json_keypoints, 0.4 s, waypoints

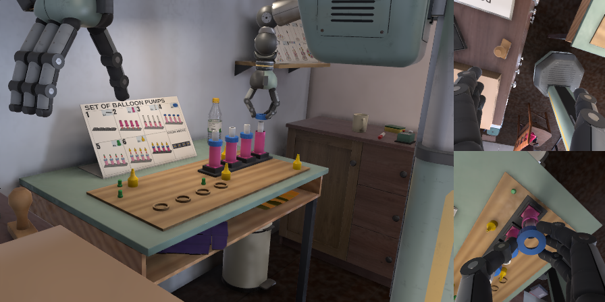R 450 -534 168, 0 1 -100, -86 -51 0, 36, tips 0 -25 144, 23 19 145, 0 29 147, -23 19 145. L 333 352 323, 0 0 -100, 0 -100 0, 126, tips 0 76 145, 23 -74 147, 0 -74 147, -23 -74 147. Base. Camera -74 724 398, 44 -86 -26, -88 -47 5
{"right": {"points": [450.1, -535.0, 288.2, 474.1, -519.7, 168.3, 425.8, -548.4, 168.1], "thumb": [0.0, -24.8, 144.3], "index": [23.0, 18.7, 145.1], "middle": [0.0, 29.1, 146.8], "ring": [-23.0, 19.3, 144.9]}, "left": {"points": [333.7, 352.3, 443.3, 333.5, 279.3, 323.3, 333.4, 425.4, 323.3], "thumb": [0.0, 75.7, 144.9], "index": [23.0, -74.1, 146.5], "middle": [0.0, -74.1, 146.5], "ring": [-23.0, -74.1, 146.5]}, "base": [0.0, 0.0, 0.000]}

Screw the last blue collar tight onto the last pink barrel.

{"right": {"points": [449.7, -533.7, 286.1, 468.0, -522.3, 166.2, 431.7, -543.7, 166.0], "thumb": [0.0, -13.6, 141.2], "index": [23.0, 16.8, 144.5], "middle": [0.0, 14.7, 143.1], "ring": [-23.0, 17.2, 144.2]}, "left": {"points": [333.1, 353.3, 443.1, 333.0, 280.2, 323.1, 332.9, 426.3, 323.1]}, "base": [0.0, 0.1, 0.000]}
